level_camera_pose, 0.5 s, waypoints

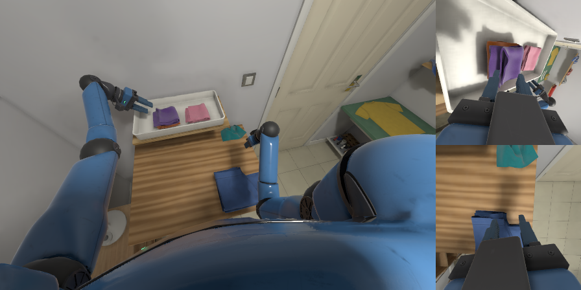R 185 686 455, -15 94 31, 91 0 42, 45. L -359 518 567, 62 75 24, 72 -66 18, 38. Base. Camera 1749, 0 84 55, 100 0 0
R546671364485594531591500542045 L410629392562575524572434518038 B500500500

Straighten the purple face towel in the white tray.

L413619380524581554592463514038
